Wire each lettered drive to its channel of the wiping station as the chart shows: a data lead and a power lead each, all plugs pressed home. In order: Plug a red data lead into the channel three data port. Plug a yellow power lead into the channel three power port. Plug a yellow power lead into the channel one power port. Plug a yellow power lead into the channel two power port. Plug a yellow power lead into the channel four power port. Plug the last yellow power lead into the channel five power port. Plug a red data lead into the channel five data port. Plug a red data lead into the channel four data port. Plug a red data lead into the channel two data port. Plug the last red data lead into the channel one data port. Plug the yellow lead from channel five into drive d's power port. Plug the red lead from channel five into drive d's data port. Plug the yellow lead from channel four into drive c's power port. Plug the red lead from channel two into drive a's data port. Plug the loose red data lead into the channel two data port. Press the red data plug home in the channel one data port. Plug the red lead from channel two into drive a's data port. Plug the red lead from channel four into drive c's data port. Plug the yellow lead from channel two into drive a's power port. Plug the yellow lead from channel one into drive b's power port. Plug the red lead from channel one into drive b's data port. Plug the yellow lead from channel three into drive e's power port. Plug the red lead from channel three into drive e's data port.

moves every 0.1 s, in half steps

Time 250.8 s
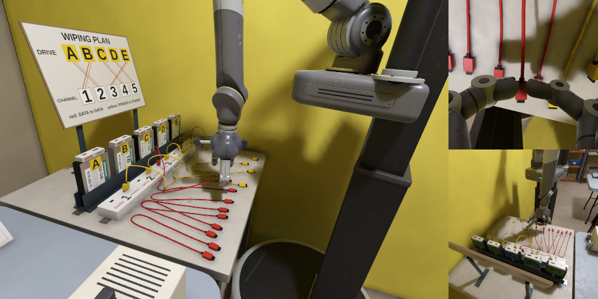C523 R507595411500600506497494600007t500482658i530610669m500513660r470606670e506426408

R487456533500444500500t500511494i500502498m500484491r500496502
R486448540500436500500i500501499m500483490r500496502
R484448543500432500500
R483452545502430499500t500512493i500502499m500481489r500496502
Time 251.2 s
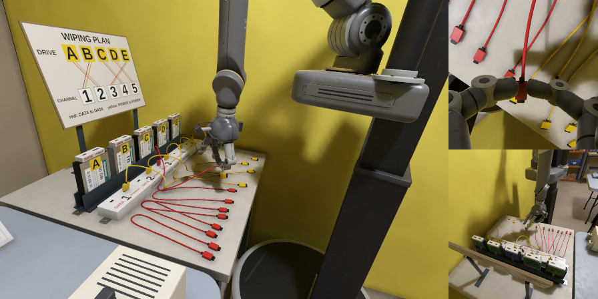C523 R503583420496600505448494585007t500482659i530607671m500513661r470601673e513416413

R479458551502432499500
R474468560501432502500t500513492i500501499m500480488r500496502
R469478568499432503500
R463490577499432503500i500499501r500497502
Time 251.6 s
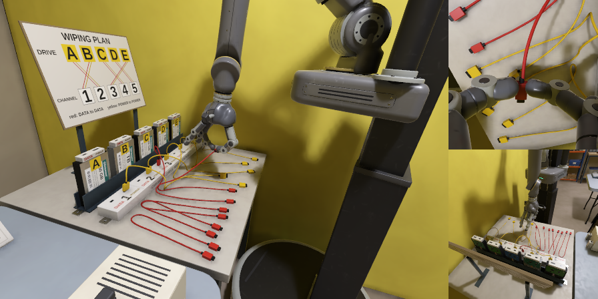C523 R497576433493600503412492546007t500482659i530608670m500513661r470597675e519410427

R462500584499432503500i500496502
R459510587498434501500
R457512588498436501500e518530611
R459514587497438503500i500496502r500499500e525532608
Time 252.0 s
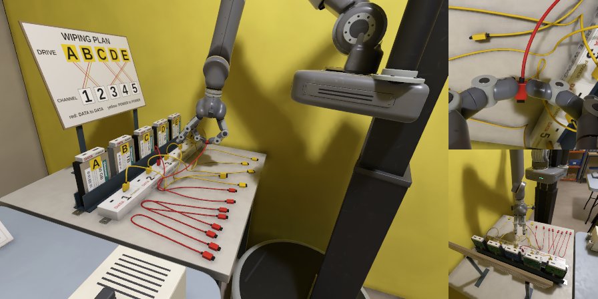C523 R488577452492600498400492496007t500482659i530604672m500513661r470595676e523414451

R458514585495438504500i500495502
R455514588496436501500
R453514594496434501500i500495502
R453514594497434503500i500495502
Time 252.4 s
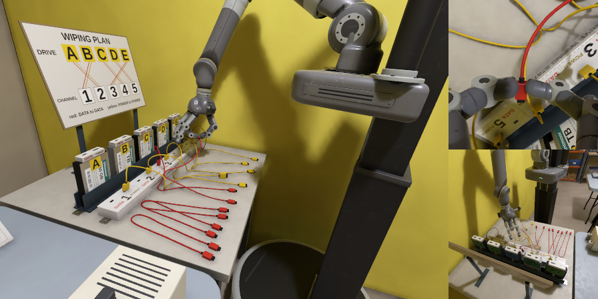C523 R478581471494599491415490448007t500482659i530598675m500513661r470594676e531426476

R455514593497434503500
R456514590496434501500
R454516586496434501500
R460516580495438498500
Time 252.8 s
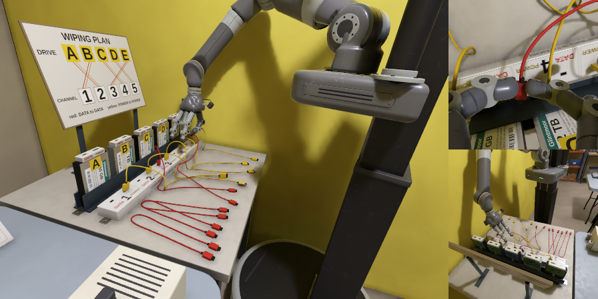C523 R468584492499599485452487413007t500482659i530595676m500513661r470595676e535443491

R477518567495444491500
R500524545491452482500
R539532511488466468500
R563538484487478460500
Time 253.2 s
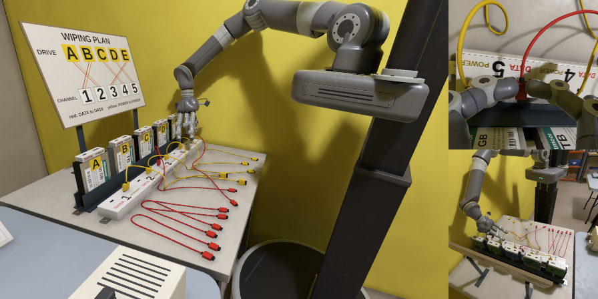C523 R469589502520596480483483403007t500482659i530595676m500513661r470595676e529460491

R566544476488484459500
R550548480491488467500
R522548489495494483500
R499536498500500496500
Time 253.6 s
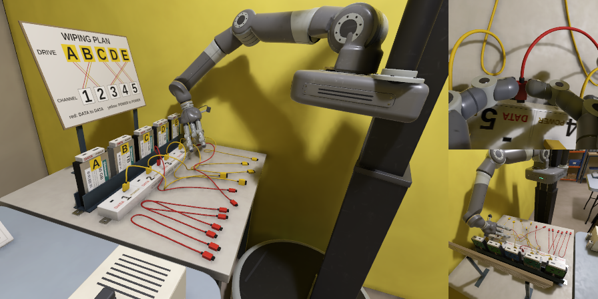C523 R480598498541588476488479403007t500482659i530595676m500513661r470595676e521474486

R488512502505506507500
R483494505508508514500
R483486507510510520500
R481484505511514523500
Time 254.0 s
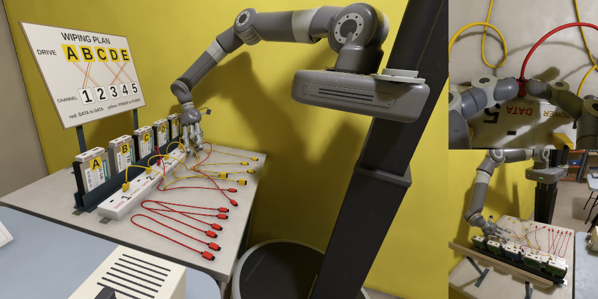C523 R477600499533592478484483403007t500482659i530595676m500513661r470595676e523470489

R481484505512514525500
R483484505513512523500
R484482502510512520500
R484480504508508516500
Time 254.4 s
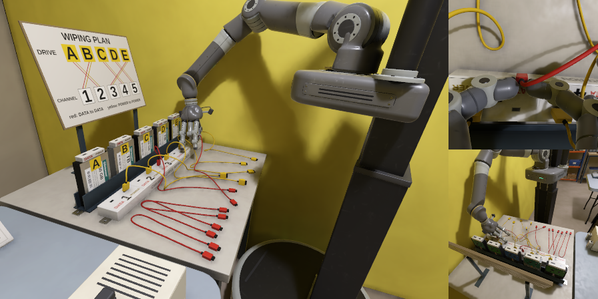C523 R473597500517597484478488403007t500482659i530595676m500513661r470595676e530459492

R483480507507504508500
R475480508507504502500
R459486512510504498500
R454492514512504498500
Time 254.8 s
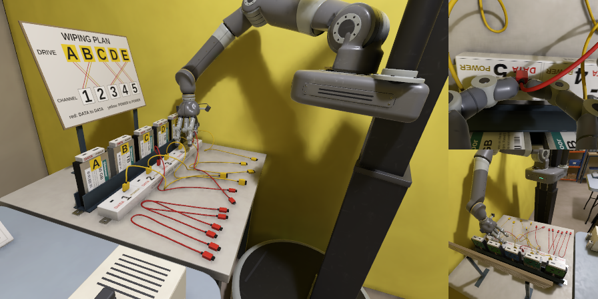C523 R466592502511599491474494404007t500482659i530595676m500513661r470595676e527455489

R465496509510504498500
R481498505508502499500
R493498503504500500500
hold
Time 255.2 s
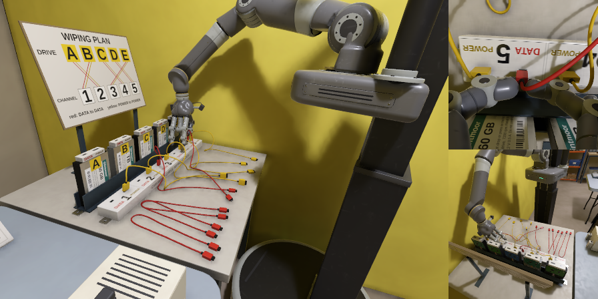C523 R461592504512599497472500404007t500482659i530595676m500513661r470595676e523457486

hold
hold
hold
hold
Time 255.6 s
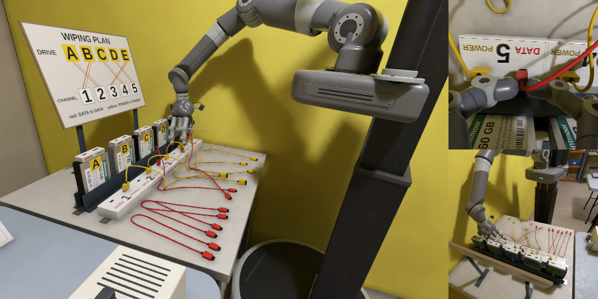C523 R461592504512599497472500404007t500482659i530595676m500513661r470595676e523456486

hold
hold
hold
hold
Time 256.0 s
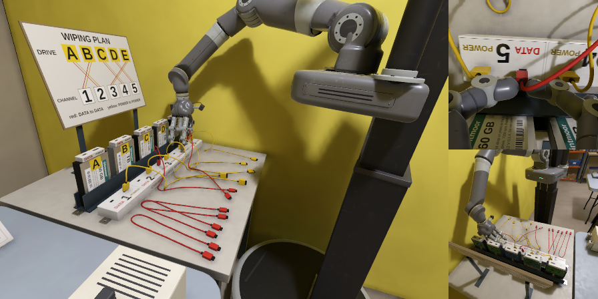C523 R461591504512599497472500404007t500482659i530595676m500513661r470595676e523456486

hold
hold
R504506499505502507500
R505512496508502514500
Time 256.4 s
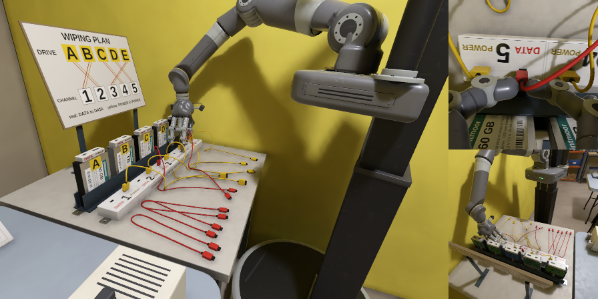C523 R461592504510599498471501404007t500482659i530595676m500513661r470595676e524455486

R503510497504500511500
R500506500
R498504501501500502500
hold
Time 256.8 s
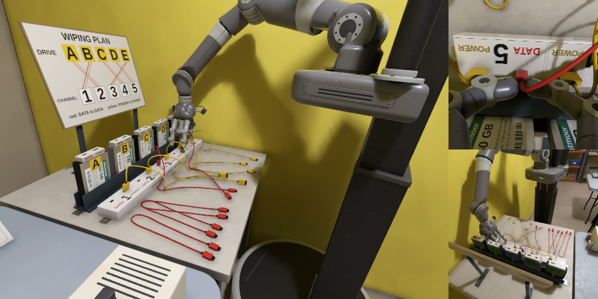C523 R461594503505600500471501404007t500482659i530595676m500513661r470595676e525454486

hold
hold
R499502503
R499504503
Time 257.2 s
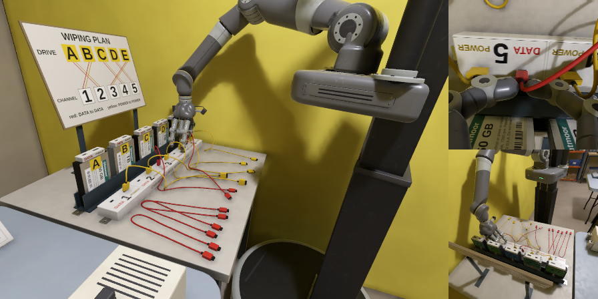C523 R461594503504600500471502404007t500482659i530595676m500513661r470595676e525454486

R498504501
R497504499
R498504501
R498506501
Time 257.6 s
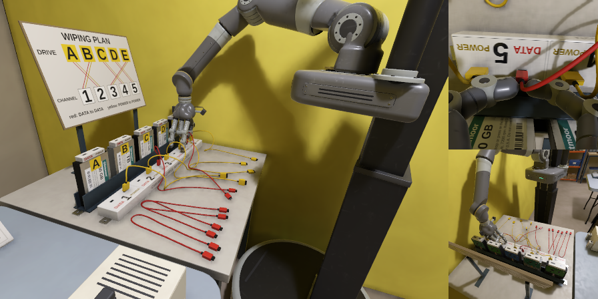C523 R461595504504600500471502404007t500482659i530595676m500513661r470595676e524455486

R498510501
R500512500
R502514499
R504518499
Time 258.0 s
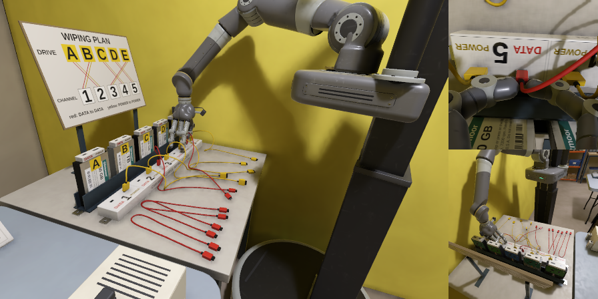C523 R460595504504600500471502404007t500482659i530595676m500513661r470595676e524456486

R504520499
R503522497
hold
hold
